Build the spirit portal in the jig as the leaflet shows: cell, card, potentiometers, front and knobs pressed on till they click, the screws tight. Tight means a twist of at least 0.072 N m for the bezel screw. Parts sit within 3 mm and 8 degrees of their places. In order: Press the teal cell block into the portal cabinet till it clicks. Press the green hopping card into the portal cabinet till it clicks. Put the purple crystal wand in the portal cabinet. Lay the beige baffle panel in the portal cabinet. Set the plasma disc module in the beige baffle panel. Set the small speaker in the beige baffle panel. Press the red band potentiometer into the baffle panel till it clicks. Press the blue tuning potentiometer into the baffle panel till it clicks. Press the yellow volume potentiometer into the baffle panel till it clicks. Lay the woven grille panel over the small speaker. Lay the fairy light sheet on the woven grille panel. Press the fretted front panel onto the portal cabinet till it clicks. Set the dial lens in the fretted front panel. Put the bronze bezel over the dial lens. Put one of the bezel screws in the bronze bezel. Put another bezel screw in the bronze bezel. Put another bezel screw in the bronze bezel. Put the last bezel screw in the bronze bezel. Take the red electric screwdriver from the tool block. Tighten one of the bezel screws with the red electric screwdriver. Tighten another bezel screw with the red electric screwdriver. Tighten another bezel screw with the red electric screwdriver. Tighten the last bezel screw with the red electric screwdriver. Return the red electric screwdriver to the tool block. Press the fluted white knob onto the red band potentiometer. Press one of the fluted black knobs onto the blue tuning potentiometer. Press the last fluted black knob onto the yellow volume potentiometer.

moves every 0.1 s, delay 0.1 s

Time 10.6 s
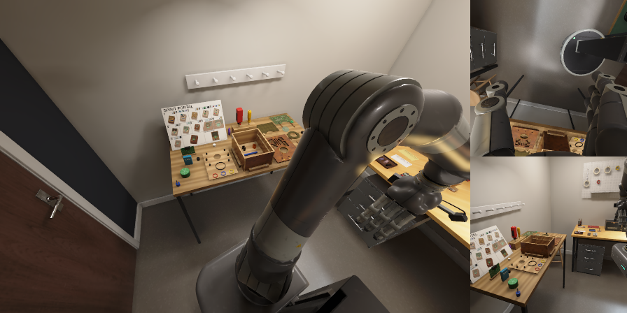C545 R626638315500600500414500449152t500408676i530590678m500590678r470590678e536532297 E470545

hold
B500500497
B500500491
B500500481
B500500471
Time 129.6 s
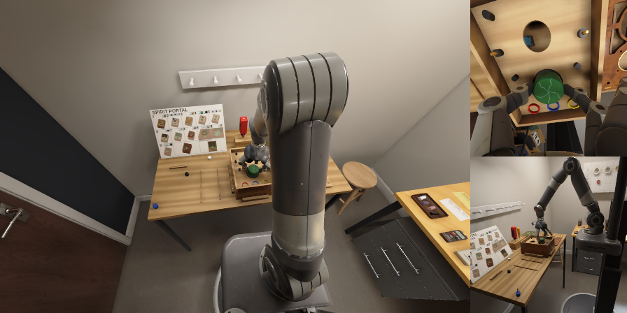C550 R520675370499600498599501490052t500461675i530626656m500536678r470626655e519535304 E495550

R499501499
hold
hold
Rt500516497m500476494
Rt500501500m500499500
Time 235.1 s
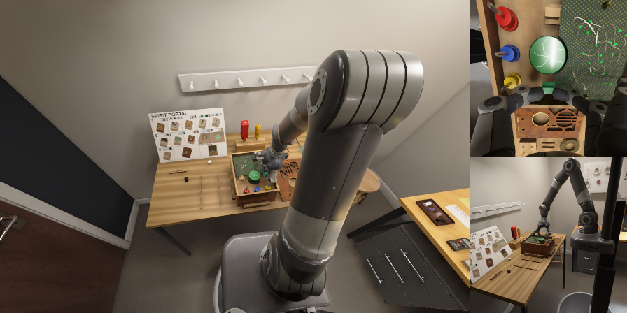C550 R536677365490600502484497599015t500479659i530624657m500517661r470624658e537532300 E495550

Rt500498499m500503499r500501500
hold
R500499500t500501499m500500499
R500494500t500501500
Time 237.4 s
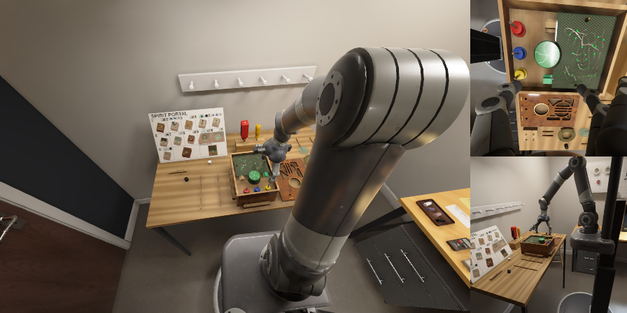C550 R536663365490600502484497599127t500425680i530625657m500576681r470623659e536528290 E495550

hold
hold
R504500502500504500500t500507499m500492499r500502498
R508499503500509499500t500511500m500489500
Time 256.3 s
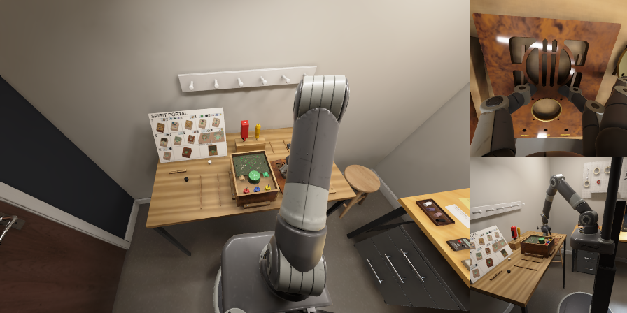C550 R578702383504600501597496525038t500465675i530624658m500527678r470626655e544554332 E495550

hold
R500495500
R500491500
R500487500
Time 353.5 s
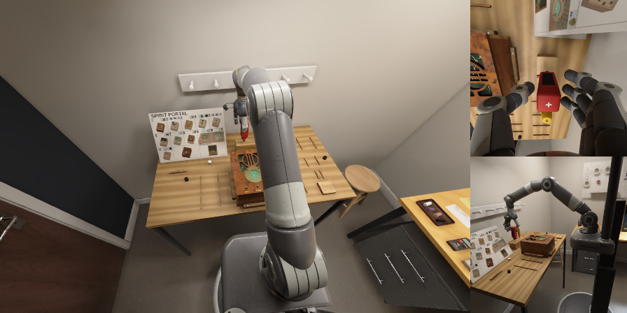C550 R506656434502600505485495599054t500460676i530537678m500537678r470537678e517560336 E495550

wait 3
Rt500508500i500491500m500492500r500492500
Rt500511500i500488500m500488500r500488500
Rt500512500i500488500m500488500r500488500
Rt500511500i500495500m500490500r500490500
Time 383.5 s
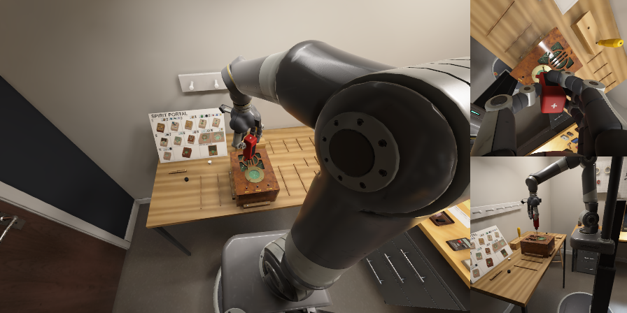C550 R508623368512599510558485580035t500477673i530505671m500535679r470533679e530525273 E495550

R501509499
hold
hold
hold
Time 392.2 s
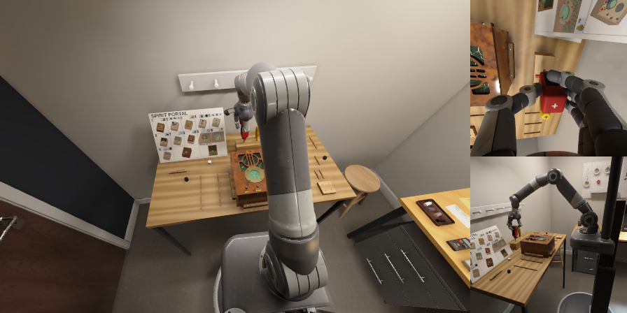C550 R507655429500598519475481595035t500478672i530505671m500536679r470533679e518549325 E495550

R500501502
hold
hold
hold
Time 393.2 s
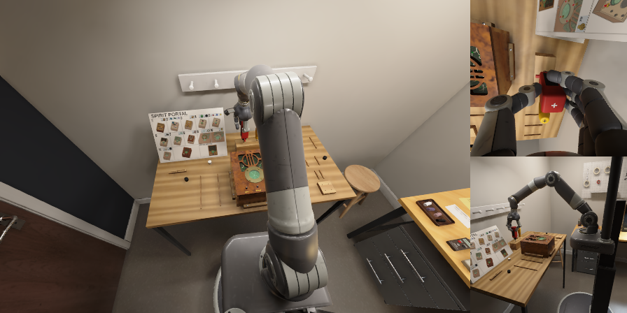C550 R507657430500599516475485596037t500475673i530505671m500536680r470534679e518551328 E495550

Rt500497500i500505501m500503500r500503500
Rt500491500i500515503m500507499r500507499
Rt500483502i500528506m500509499r500510499
Rt500485502i500528506m500505499r500506499
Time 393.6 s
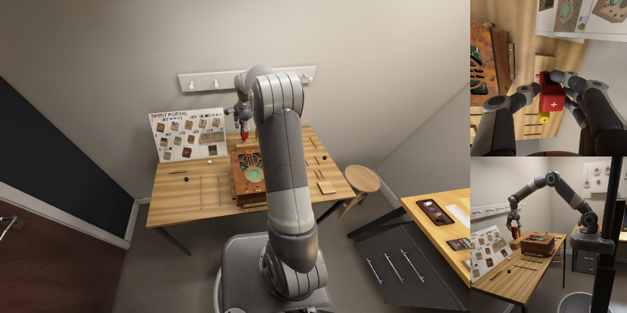C550 R507656431500599516475485596048t500470674i530514673m500541679r470539679e518551328 E495550

Ri500521504m500499499r500501499
Rt500495501i500511501
Rr500498500
Ri500503500
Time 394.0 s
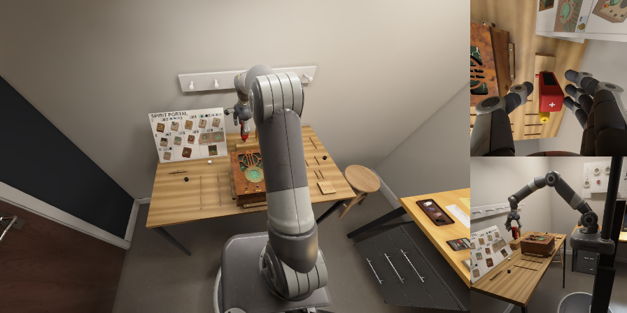C550 R507656430500599516475485596062t500458676i530539678m500543678r470543678e518551328 E495550

R500497500t500499500r500499500
R500490500t500499500
R500482500
R500476500
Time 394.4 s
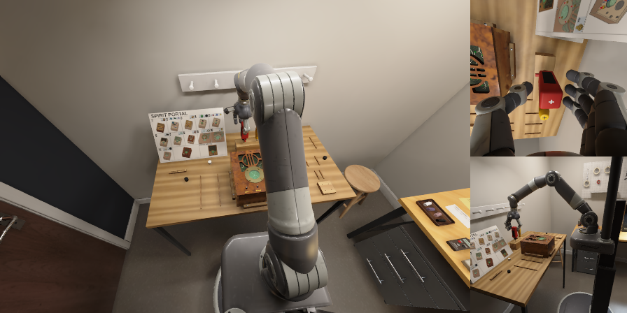C550 R507653430500599516475485596062t500457676i530541678m500542678r470542678e518551328 E495550

R500475500
R500478500
R500485500
R500493500
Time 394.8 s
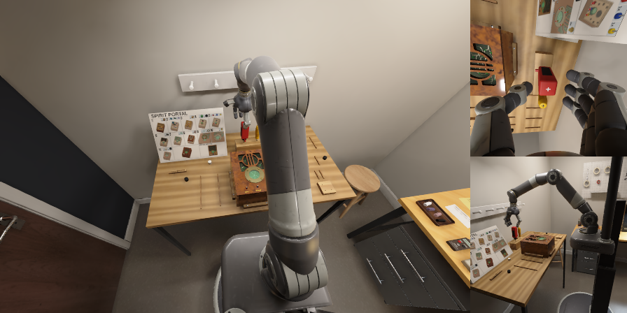C550 R507643430500599516475484596062t500457676i530541678m500542678r470542678e519548325 E495550

hold
hold
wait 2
Rt500497501i500505501m500502500r500504501
Rt500485504i500522503m500513503r500519502
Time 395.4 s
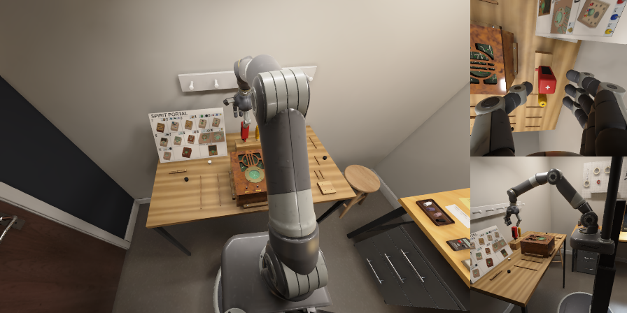C550 R507643430500599516475485596062t500457676i530541678m500542678r470542678e519548325 E495550

Rt500468504i500548499m500531503r500555496
Rt500457500i500566487m500541500r500562490
Rt500466498i500553484m500536497r500560478
Ri500533484r500529486
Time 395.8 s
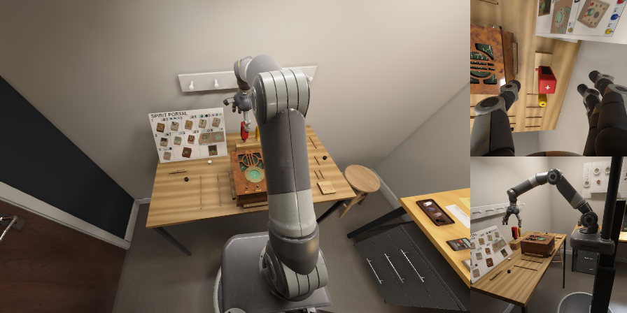C550 R507643430500599516475485596128t500424680i530597675m500576681r470597675e519548325 E495550

Rt500488497i500518487r500516489
Ri500512490r500509492
hold
R497502498500498500500t500507499m500492500r500505496
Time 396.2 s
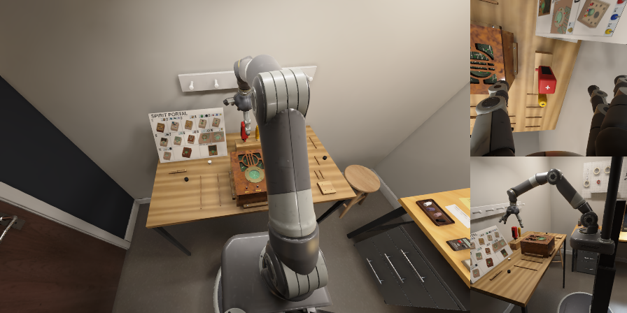C550 R507643430500599516475485596152t500408677i530622659m500590678r470621660e519548325 E495550

R492504494500494500500t500512500m500488500
R488506490499491500500t500510499
R487506489499490500500t500509499m500490499
R487507489500490500500t500507499m500490499
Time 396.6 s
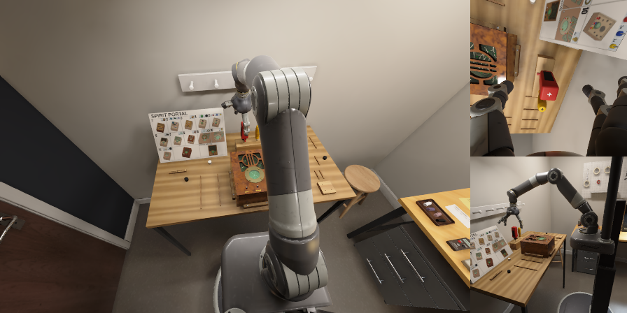C550 R503645427499599515465486593136t500419677i530624657m500579679r470625657e519547324 E495550

R487507490500490500500t500507499m500489499
R486507490499490500500t500507500m500489500
R487507490499490500500t500507500m500488500
R487508490499490500500t500507500m500487500
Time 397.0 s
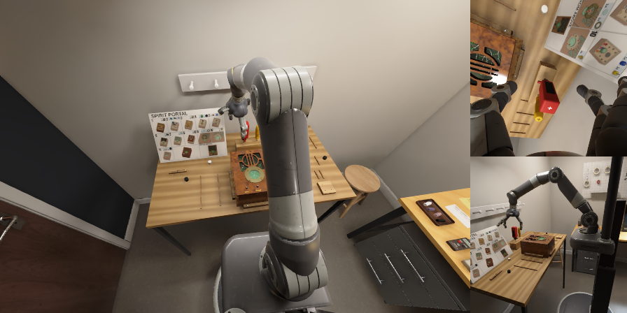C550 R497648423496599514451486586115t500427676i530624657m500565678r470625657e518546322 E495550

R487507490500490500500t500508500m500488500
R487507490500489500500t500509500m500488500
R486507490499489500500t500509500m500488500
R487508491499490500500t500509500m500488500
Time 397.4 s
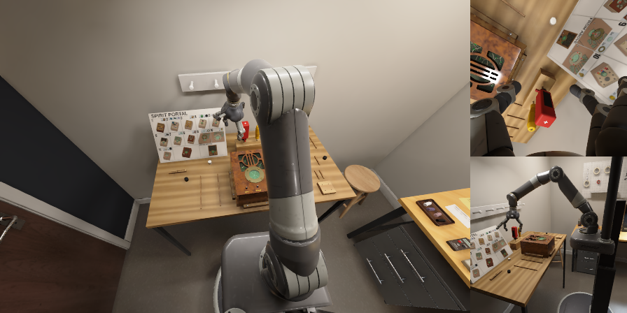C550 R491651418494599513438487577092t500435676i530624657m500551678r470625657e518545321 E495550

R487508492499490501500t500509500m500488500
R486508492499490501500t500510499m500488500
R487509492499490500500t500510500m500488500
R486509492499490499500t500510500m500490500
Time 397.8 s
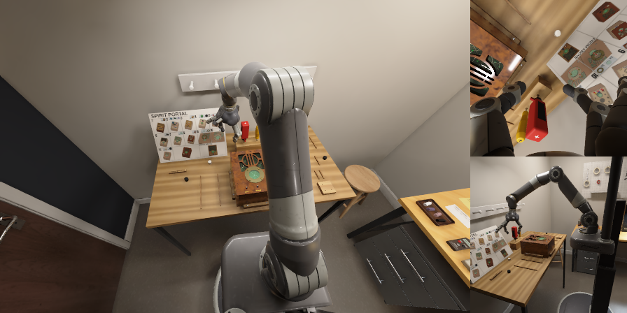C550 R485655415492599510427487567068t500445676i530624657m500537678r470625657e518545321 E495550

R487509493500490500500t500512500m500495500
R487509493500490500500t500512500m500497500
R488510493499490500500t500512500
R487510494499490500500t500512500
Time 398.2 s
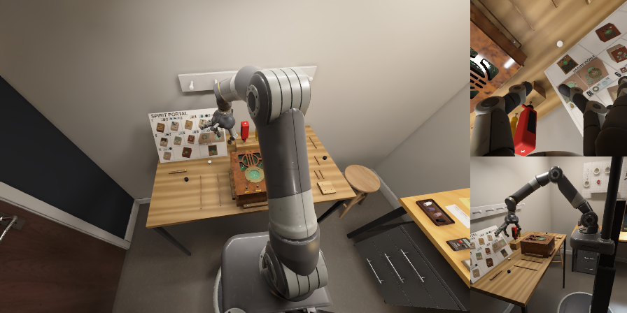C550 R479659411491599509417488554049t500457676i530624657m500529678r470625657e517546322 E495550

R487510495499490499500t500504499i500500501m500494499
R487510494499490499500t500515496i500496504m500475492r500497503
R488512495500490500500t500505500i500500501m500501500r500500499
R488512496500490500500t500513497i500497503m500487495r500498501
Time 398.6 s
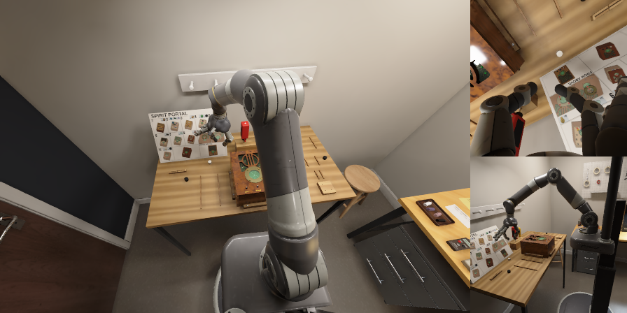C550 R474664409491599506409490541025t500468674i530623658m500516675r470624658e515549324 E495550

R489512496499489499500t500499502i500502498m500514504r500502498
R489513496499490499500
R488514496500490499500
R489514496500490499500i500503497
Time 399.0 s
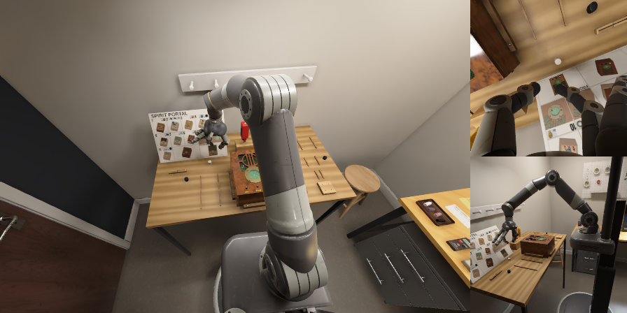C550 R469670407492600503404491526031t500471676i530622659m500526677r470625657e514552327 E495550

R489515496499490499500
R489515497499490499500t500499500
R490516498500490499500
R490516498500490499500
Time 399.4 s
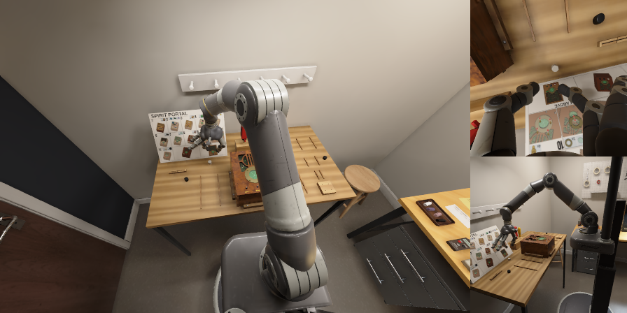C550 R464676405493600501401493510035t500470676i530622659m500528678r470625657e511556331 E495550

R490517497500490499500
R491519498500490499500
R491520498500490499500
R492520498500491499500
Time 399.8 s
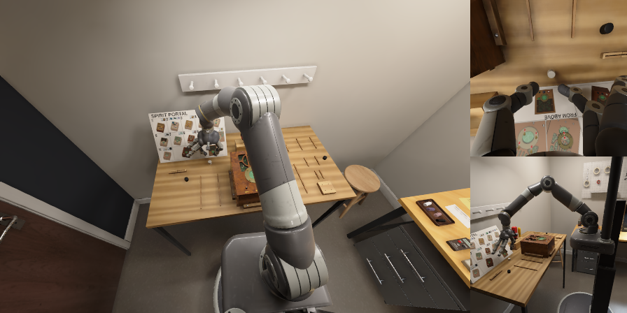C550 R459684404495600500400495495036t500469676i530622659m500528678r470625657e508561334 E495550

R493520499500493499500
R495519499500495499500
R498516499500497500500
R500510500
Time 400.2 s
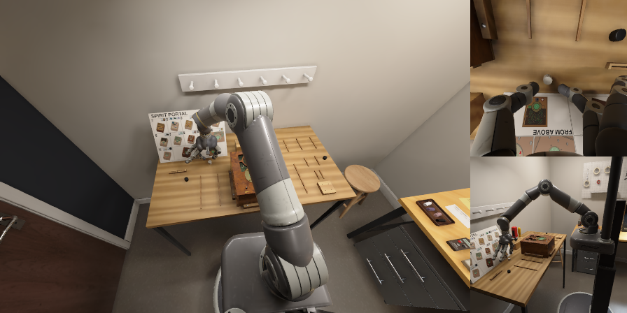C550 R457693403497600499401497485036t500469676i530622659m500528678r470625657e505566338 E495550

R500504500
hold
hold
hold
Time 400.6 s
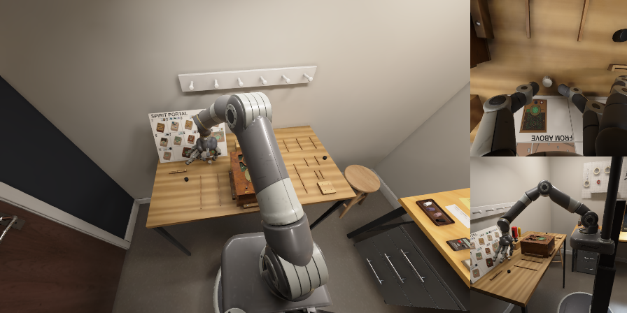C550 R456695404496600499401496484036t500469676i530622659m500528678r470625657e505568339 E495550

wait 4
R501504500
R501509500
R501512500
R500512500
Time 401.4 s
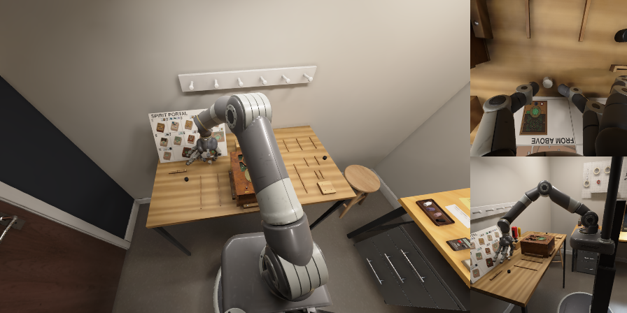C550 R457697404496600499401496485036t500469676i530622659m500528678r470625657e505569339 E495550

R500510500
R500508500501500499500
R500505500
hold
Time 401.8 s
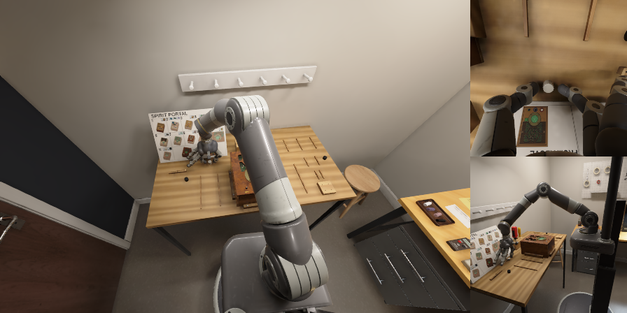C550 R457701404497600500401497485036t500469676i530622659m500528678r470625657e504571340 E495550

hold
hold
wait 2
Rt500509500i500503497m500492500
Rt500512500m500488500
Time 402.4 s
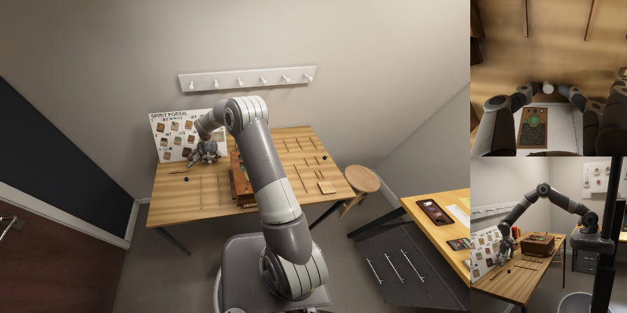C550 R457702404497600500401497485036t500469676i530622659m500528678r470625657e503571340 E495550

Rt500512500m500488500
Rt500505499i500503498m500493498r500499501
Rt500517493i500500499m500475489r500495505
Rt500530484i500497503m500456473r500493506
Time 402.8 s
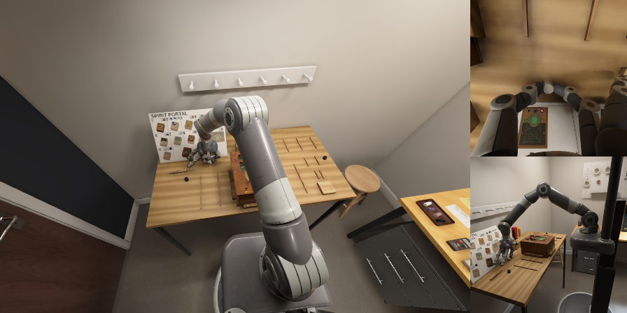C550 R457702404497600500401497484017t500478676i530622660m500519679r470625657e503571340 E495550

Rt500538478i500492506m500447462r500493506
Ri500492506m500448463r500492506
Ri500492506m500447463r500492506
Ri500492505r500492506
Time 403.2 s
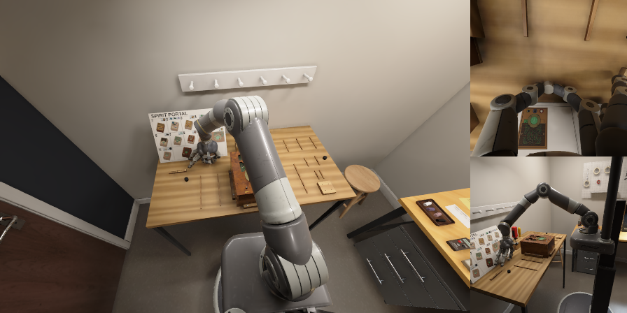C550 R457702404497600500401497484013t500481674i530616664m500517677r470617663e503571340 E495550

Ri500492505r500492505
Ri500492505r500492505
Ri500492505r500493504
Ri500492505r500493504
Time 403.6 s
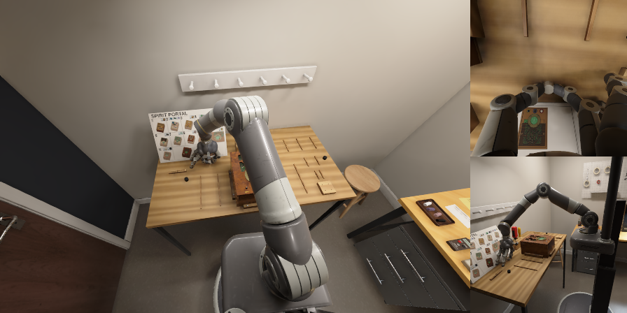C550 R457702404497600500401497484013t500481674i530607670m500517677r470607670e503571340 E495550

Ri500491504r500494503
hold
Ri500495502r500496502
Rm500447462r500496502
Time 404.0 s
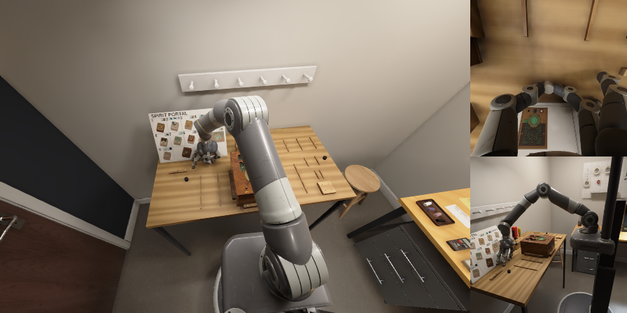C550 R457702404497600500401497484013t500481674i530597675m500517677r470600674e503571340 E495550

hold
hold
R500491500
R500481500t500536480r500498500
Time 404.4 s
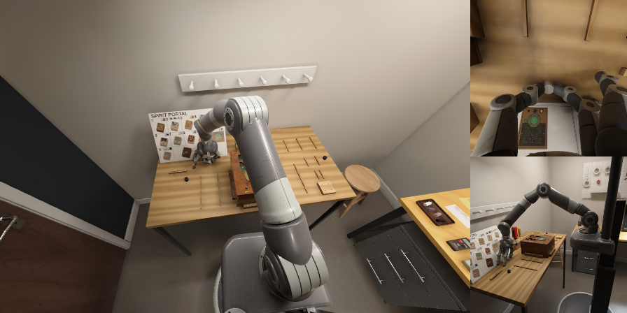C550 R457702403497600500401497484013t500481674i530595676m500517677r470596676e503571340 E495550

R501470499
R503465496
R510461488
R519461478
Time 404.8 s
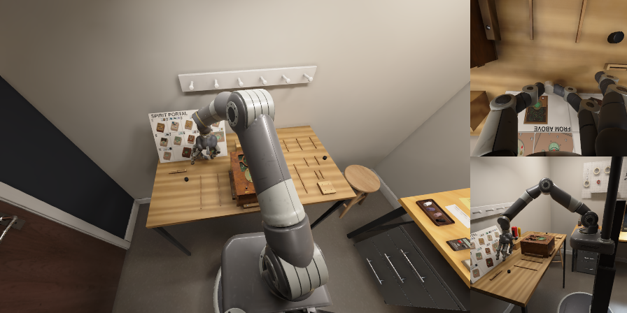C550 R458688402497600500401497484013t500481674i530595676m500517677r470594676e506564336 E495550

R528465468
R533471461
R535476459
R535479459
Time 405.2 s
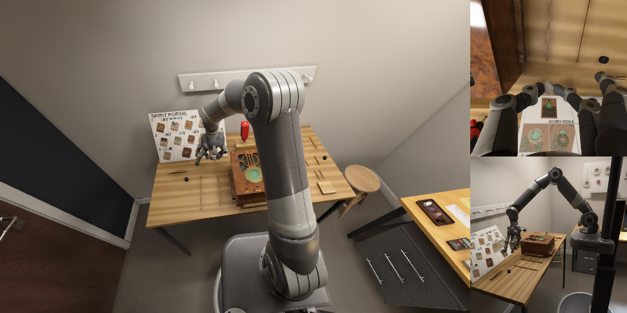C550 R470674388497600501401497484013t500481674i530595676m500517677r470594676e515548323 E495550

R536481458
R536482458
R536483457498500499500
R536485457
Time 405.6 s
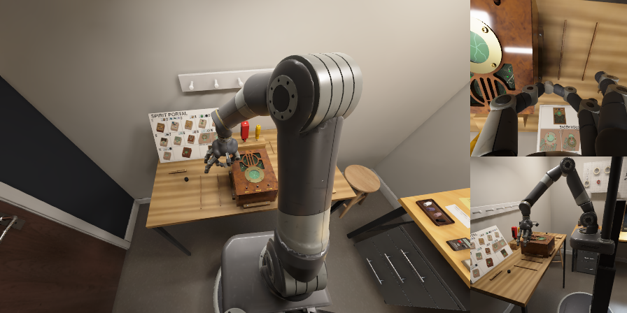C550 R486665370497600501401497484013t500481674i530595676m500517677r470594676e524534305 E495550

R535488459
R534490461499500499500
R530493464
R526497469
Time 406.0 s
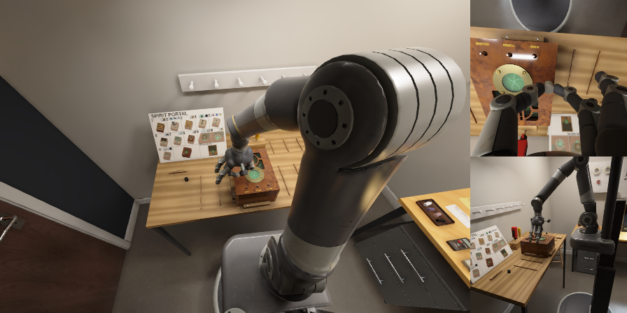C550 R501660352497600501401497484013t500481674i530595676m500517677r470594676e529527284 E495550

R521502476
R516508483
R509511490
R503511496
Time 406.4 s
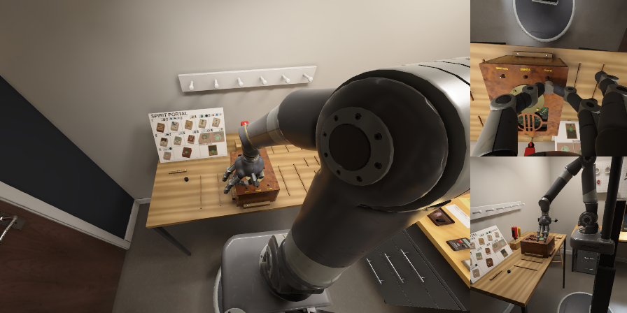C550 R510662342498600500401498484013t500481674i530595676m500517677r470594676e531525273 E495550

hold
R500502500
hold
hold
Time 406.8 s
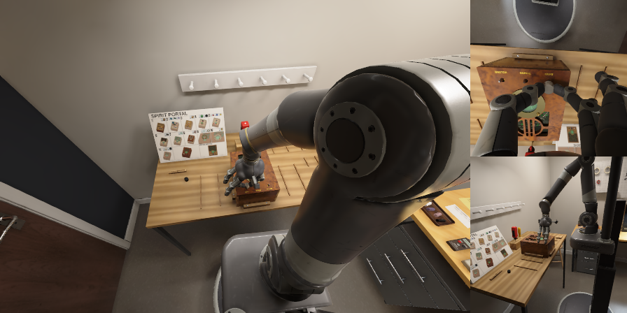C550 R510664342498600500401498484013t500481674i530595676m500517677r470594676e531525275 E495550

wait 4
R500502500
R500504501499500499500
R500505501
R500505500
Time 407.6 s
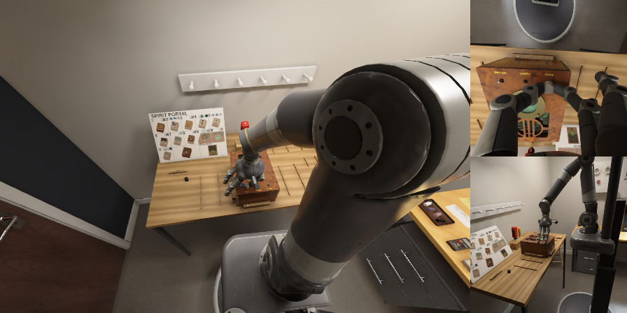C550 R510665342498600499401498484013t500481674i530595676m500517677r470594676e531525276 E495550

R500505499
R500504499
R500503500
hold
